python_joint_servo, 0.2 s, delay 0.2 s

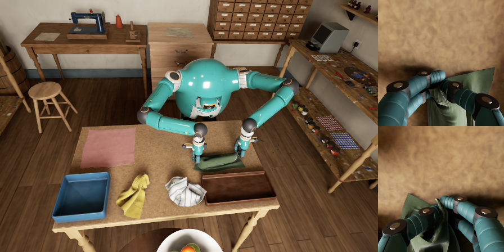R joints 100 56 -62 99 87 -95 -115, 523 -132 18, 0 0 -100, -100 0 0, 0, tips 0 -5 143, 12 6 145, -12 8 146. L joints 136 58 -112 104 -70 63 65, 503 121 18, 0 -2 -100, 100 0 0, 0, tips 0 4 142, 12 -3 144, -12 -9 146. Torso joints 372. Base. Camera 1262 -337 1000, -71 14 -69, 13 99 7
right.servo_j([1.751, 0.973, -1.085, 1.736, 1.513, -1.658, -1.999])
right.gripper.move(0.000)
right.move_thumb(0.000, -0.005, 0.143)
right.move_index(0.012, 0.006, 0.145)
right.move_middle(-0.012, 0.008, 0.146)
left.servo_j([2.377, 1.004, -1.963, 1.816, -1.228, 1.096, 1.131])
left.gripper.move(0.000)
left.move_thumb(0.000, 0.004, 0.142)
left.move_index(0.012, -0.003, 0.144)
left.move_middle(-0.012, -0.009, 0.146)
torso.move(0.372)
base.move(0.000, 0.000, 0.000)

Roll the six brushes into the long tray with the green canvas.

right.servo_j([1.765, 0.973, -1.077, 1.737, 1.527, -1.674, -1.993])
right.move_thumb(0.000, 0.010, 0.135)
right.move_index(0.012, -0.006, 0.140)
right.move_middle(-0.012, -0.006, 0.139)
left.servo_j([2.398, 1.000, -1.966, 1.806, -1.204, 1.106, 1.120])
left.move_thumb(0.000, -0.009, 0.135)
left.move_index(0.012, 0.005, 0.140)
left.move_middle(-0.012, 0.006, 0.139)
torso.move(0.373)
